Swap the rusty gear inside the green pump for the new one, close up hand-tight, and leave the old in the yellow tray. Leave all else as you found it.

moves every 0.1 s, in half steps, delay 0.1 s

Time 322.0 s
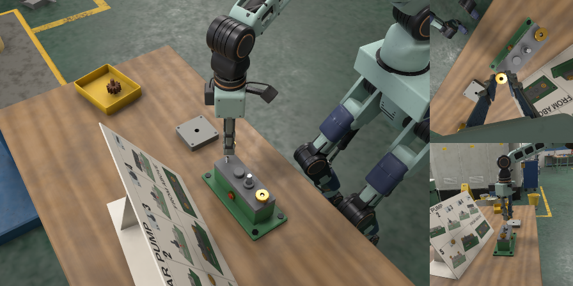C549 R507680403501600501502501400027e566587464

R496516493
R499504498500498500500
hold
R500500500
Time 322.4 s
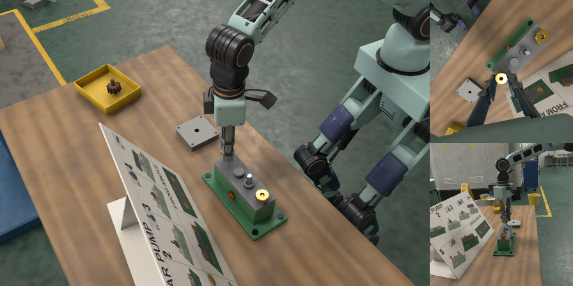C549 R506682402500600501506501400027e566588464

hold
hold
R500500500498500501500
R501504497
R502506499
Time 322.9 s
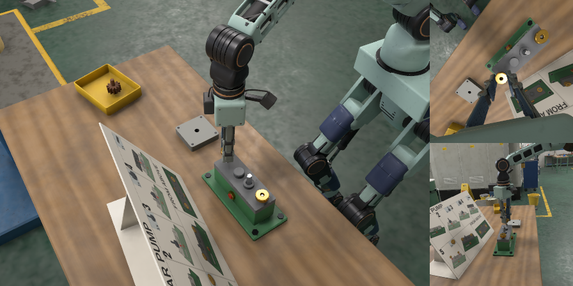C549 R506682402500600500506500400027e566588464

R502508499
R500508500
R500508500
R500510500
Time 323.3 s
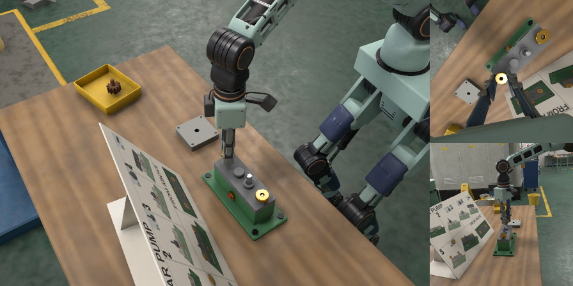C549 R506684402500600500506500400027e565588464

R500510500
R500510500
R500508500
R500506500
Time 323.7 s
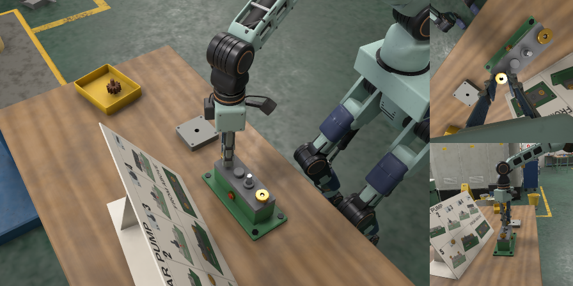C549 R506686402500600500506500400027e565589464

hold
hold
R500504500500548500500
R500506500498598501500
R500506500498614501500
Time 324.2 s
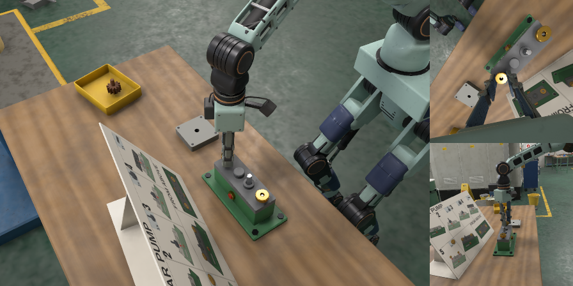C549 R506686402500600500481500402027e566588462

R500506500498614501500
R501504502498614501500
R503504501498616501500
R503504501498618501500
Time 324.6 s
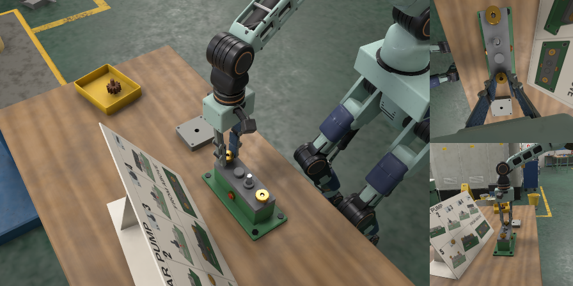C549 R506686402500600500413500451027e570586457

R503504501498618501500
R503504501500616500500
R503504498500614500500
R503502498500616500500
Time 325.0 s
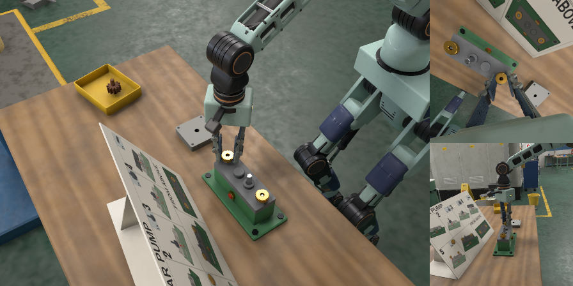C549 R507686402500600500407500536027e573585453

R503502498500616500500
R505502497500616500500
R505502497500614500500
R504502495498614501500
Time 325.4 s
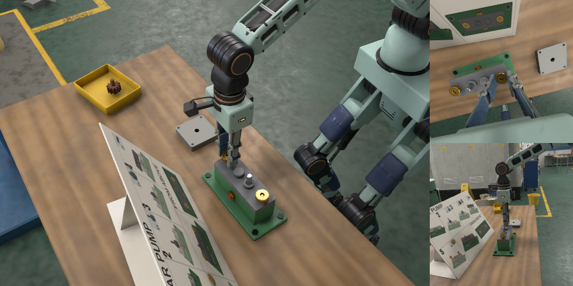C549 R507687402500600500468500595027e577585447

R504502495498614501500
R504502495500614500500
R503502494497616499500
R503502494497614499500
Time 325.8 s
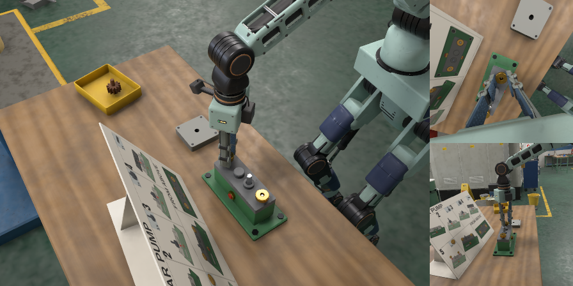C549 R507687402500600500552500586027e580585442

R503502494497614499500
R503502494497614499500
R502500492497614499500
R502500492498614501500
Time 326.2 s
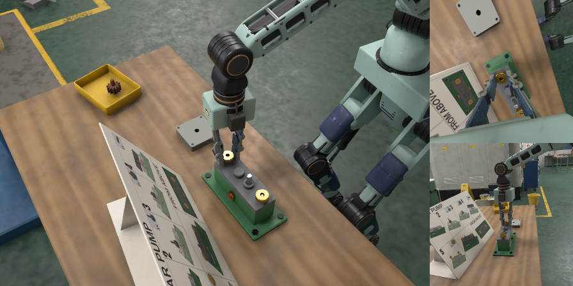C549 R506687402500600500599500516027e583587437

R500500493498608501500
R500500493498566501500
R502500492500522500500
hold
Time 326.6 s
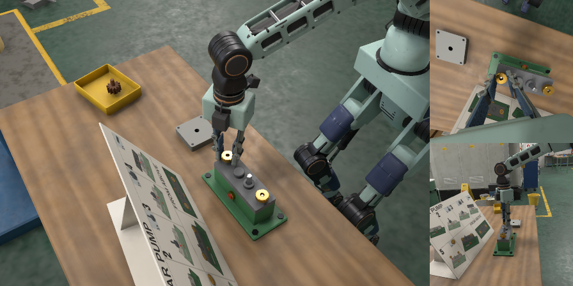C549 R506687403500600500589500455027e584588434

hold
R500500500500500500500
hold
hold
hold
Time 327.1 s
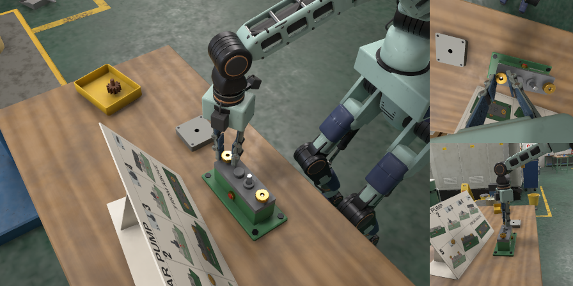C549 R506687403500600501589500454027e584588434

R501500497500500500511
hold
R500500500
hold
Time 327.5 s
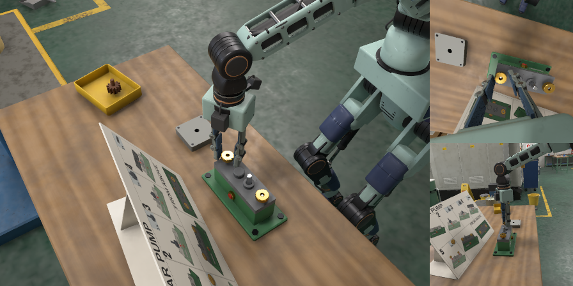C549 R506687402500600501589500454039e584588434

R500500500500496500500
R502496499498460501500
R502492499498414501500
R500492500500392500500
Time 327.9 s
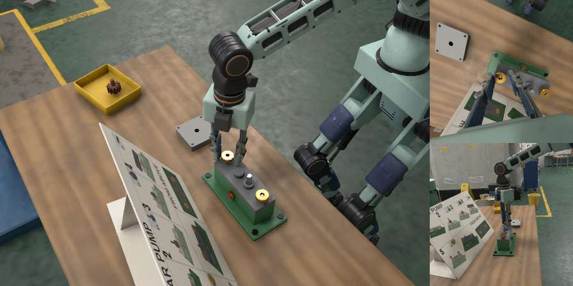C549 R507686402499600500599501485038e584587436

R502498499502386499500
R502500499500384500500
R500498500500386500500
R499500503501386502500
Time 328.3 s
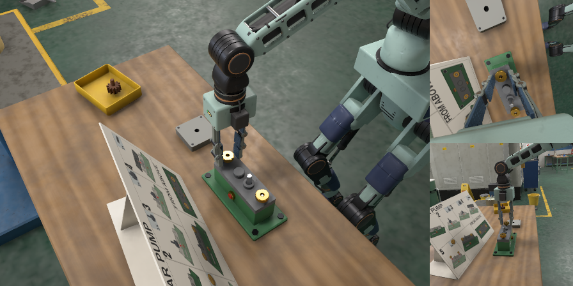C549 R507685402500600500575500566038e581585442

R498502501500386500500
R500500500502386499500
R500500500502388499500
R500500500500388500500
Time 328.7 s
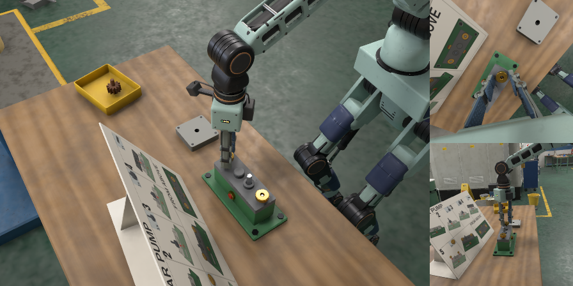C549 R507686402500600500497500600038e578585446

R498500501500388500500
R500500500500386500500
R500502500502386499500
R501500502502386499500
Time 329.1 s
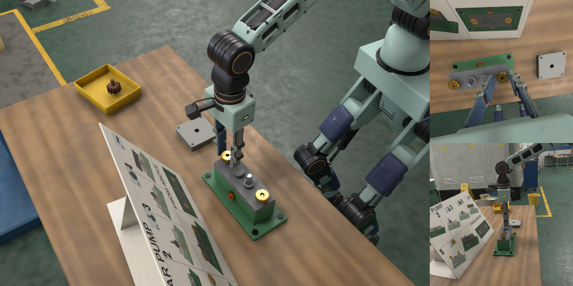C549 R507686402500600500422500563038e574585451

R501500502502386499500
R500500500500386500500
R500502500500386500500
R500502500502386499500
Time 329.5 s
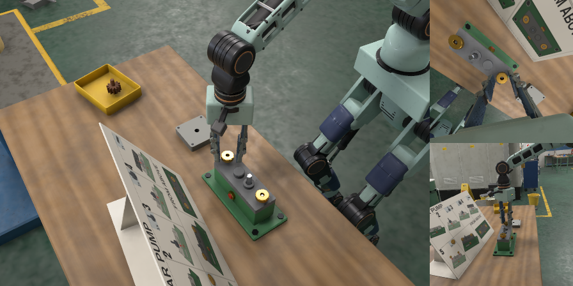C549 R507685402500600500402499481038e571585456

R500502500502386499500
R500502500502386499500
R501500502502386499500
R500500500502386499500
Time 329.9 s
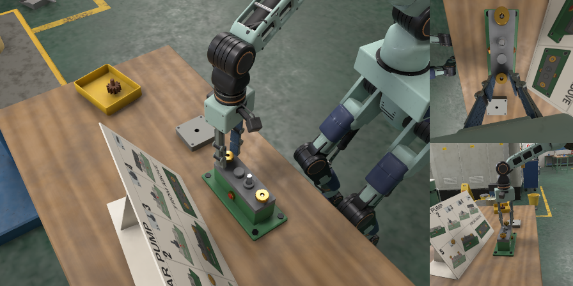C549 R507686402500600500452500412038e568587461

R500502500501388497462
R498502501499426498500
R498500501500472500500
hold
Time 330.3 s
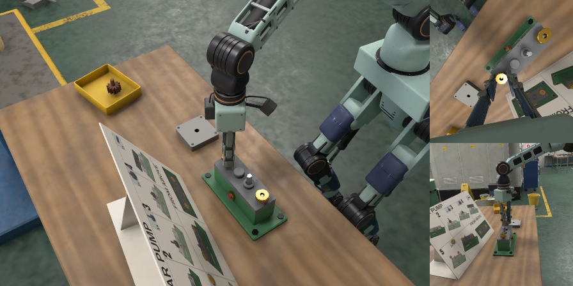C549 R507686402500600500506500400028e565589463

hold
hold
hold
hold
R500498500498548501500
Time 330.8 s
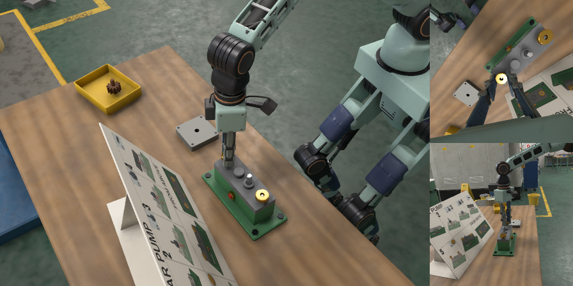C549 R507686402500600500506500400027e565589463

R500498500498598501500
R502498499498614501500
R502498499498612501500
R502498499498614501500
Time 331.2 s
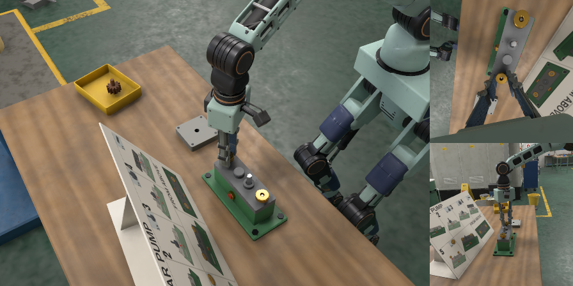C549 R507686402500600500441500419027e568587459

R500498500499616503500
R502498499499614503500
R502496499498614501500
R502496499498614501500
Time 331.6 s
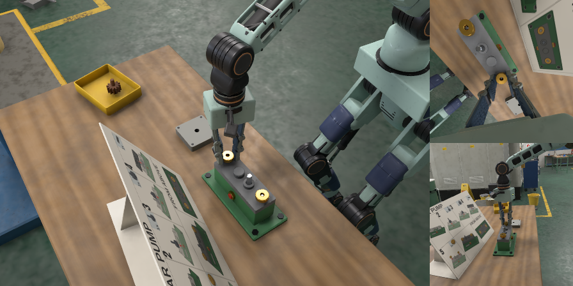C549 R507686402500600500400500494027e572586454

R502496499499614503500
R502496499499614503500
R503496498499614503500
R503496498498614501500
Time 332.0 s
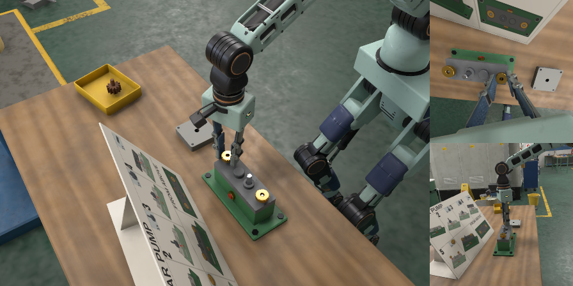C549 R506686402500600500431500572027e575585450

R503496498500614500500
R503496498500614500500
R505496497498614501500
R504494495498612501500
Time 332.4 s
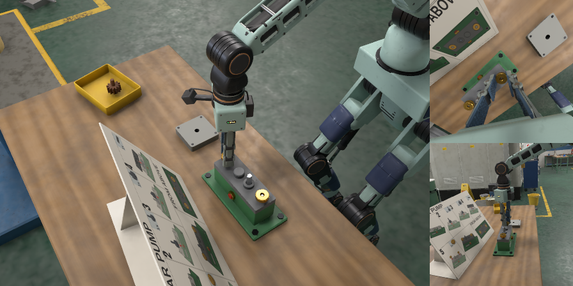C549 R506686402500600500511500599027e578585445

R504494495500614500500
R504494495497616499500
R504494495497614499500
R503494494498614501500
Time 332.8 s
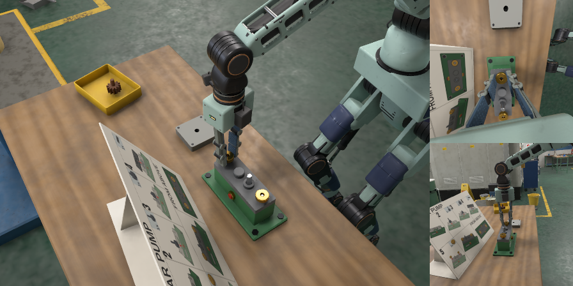C549 R506687403500600500583500555027e581586440

R503494494498614501500
R503494494497614499500
R503494494498604501500
R502494492498566501500
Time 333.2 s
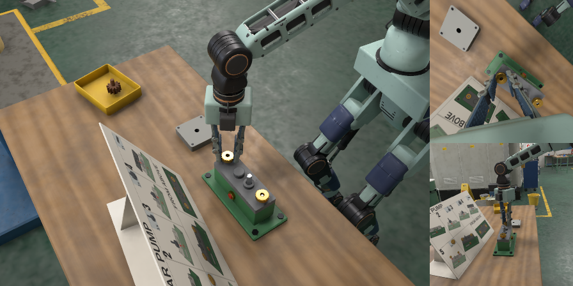C549 R506687403500600500596500473027e584588435

R502494492498522501500
hold
hold
R502500499500500500500
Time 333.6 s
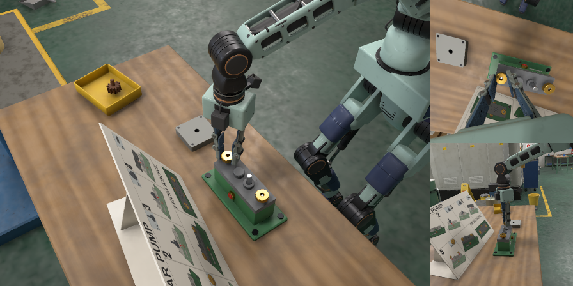C549 R506687403500600501589500454027e585588434

hold
hold
hold
R500500500500500500500
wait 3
R500500500500500500511
hold
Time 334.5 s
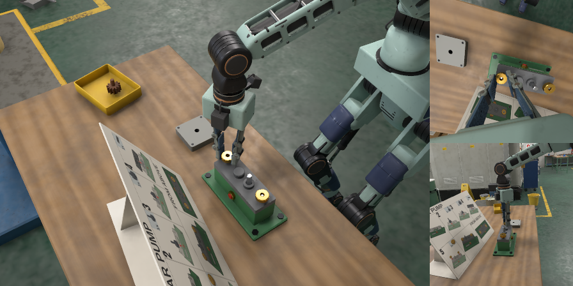C549 R506687403500600501589500454028e584588434

hold
hold
hold
R502498499498468501500
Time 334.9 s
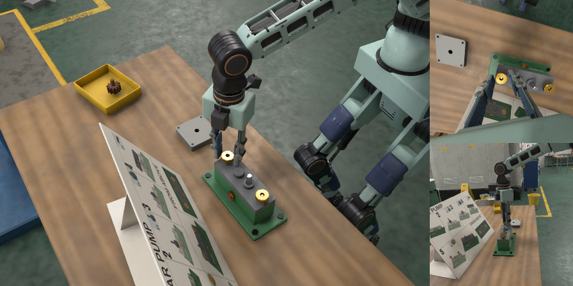C549 R506687403500600501589500454038e584588434

R501496495498420501500
R501494497500392500500
R501498497502386499500
R500500500501384502500
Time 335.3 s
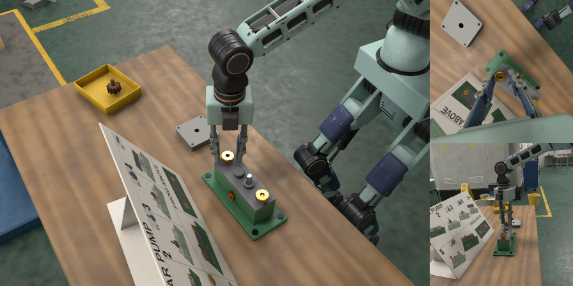C549 R507686402500600500597500523038e582586439

R500500500501384502500
R501500502500386500500
R500500500502388499500
R498500501502388499500
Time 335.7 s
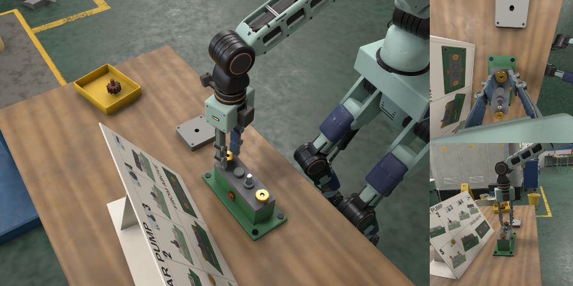C549 R507686402500600500544500590038e579585444

R500500500500386500500
R498500501500386500500
R501500502502386499500
R500502500502386499500
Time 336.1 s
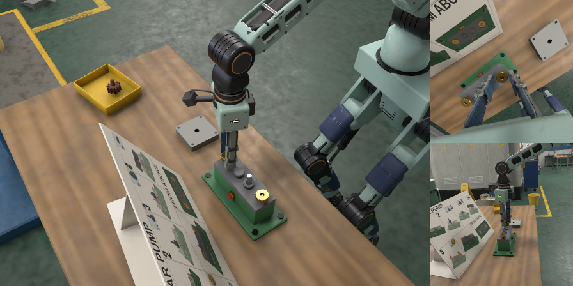C549 R507686402500600500460500592038e576584449

R500502500500386500500
R500500500500386500500
R500500500502384499500
R500500500502388499500
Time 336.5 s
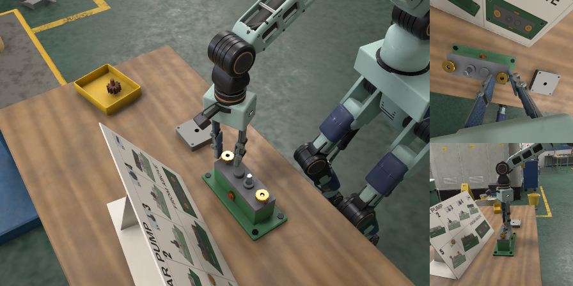C549 R507686402500600500404500528038e573585453

R500500500502386499500
R501500502502386499500
R500502500502386499500
R500502500500386500500
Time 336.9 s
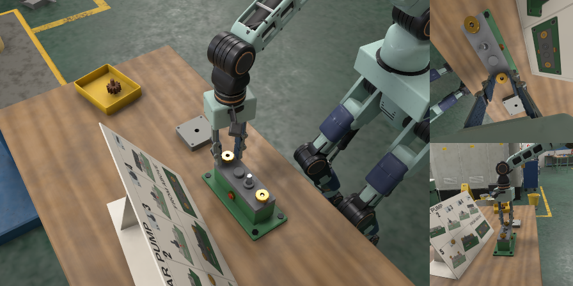C549 R507686402500600500417500444038e569586458

R500500500499386498500
R501500502502388499500
R500502500502388499462
R500502500502416499500
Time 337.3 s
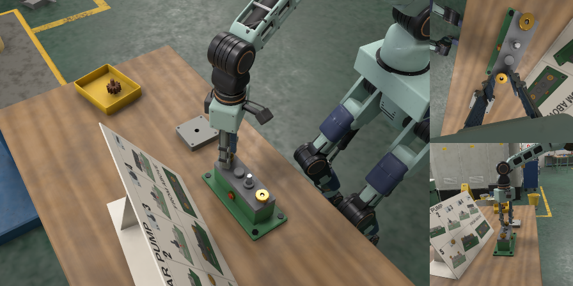C549 R507686402500600500489500401037e566588463

R498500501500462500500
hold
hold
hold
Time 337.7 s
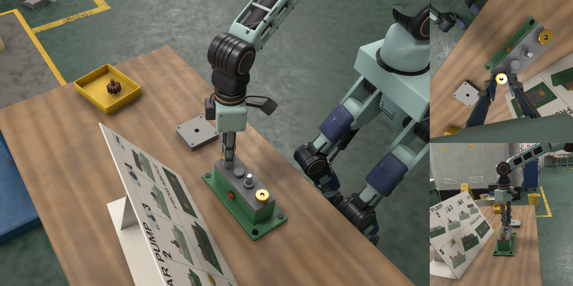C549 R507686402500600500506500400027e565588464

hold
hold
R500500500500548500500
R500500500498596501500
R500500500498612501500
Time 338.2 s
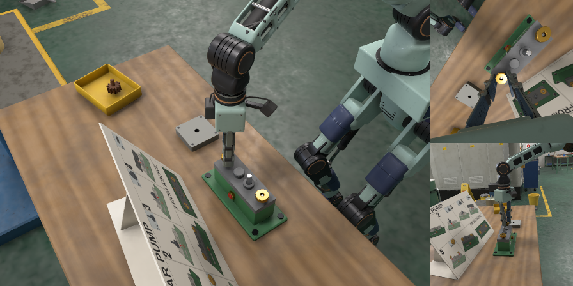C549 R507686402500600500481500402027e567588462

R500498500498616501500
R500498500498616501500
R500498500499614503500
R500498500499612503500
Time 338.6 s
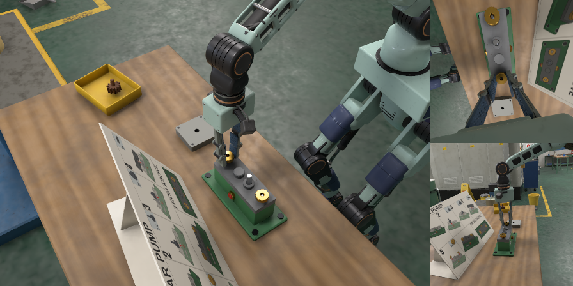C549 R507686402501600500412501452027e570586457

R502498499499614503500
R502498499499614503500
R502496499499614503500
R502496499499614503500
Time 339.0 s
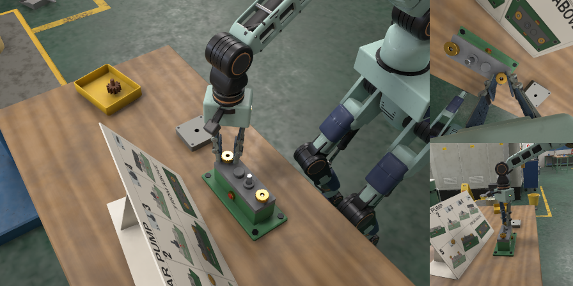C549 R506686402501600500407501536027e573585452

R502496499499614503500
R503496498501614502500
R503496498500614500500
R503496498500614500500
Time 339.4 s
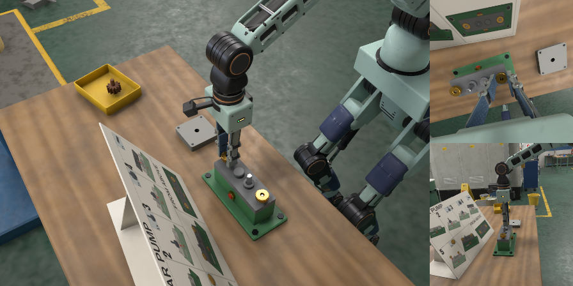C549 R506687402500600500468500595027e577585447

R503496498500612500500
R505496497498614501500
R504496495500614500500
R504496495500614500500
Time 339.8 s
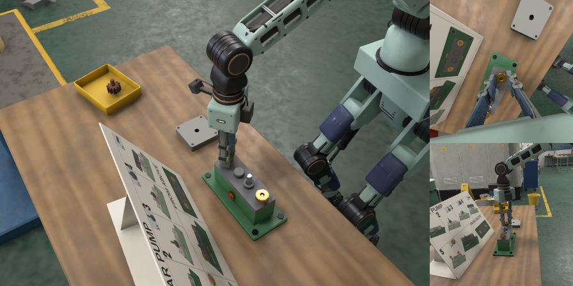C549 R506687403500600500552500585027e580585442

R504496495498612501500
R503496494498612501500
R503494494498614501500
R503494494498614501500
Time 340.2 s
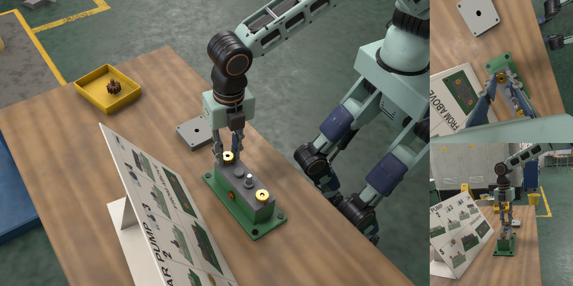C549 R506687403500600500599500515027e583587437

R503494494498606501500
R503494494498566501500
hold
R503494494498502501500
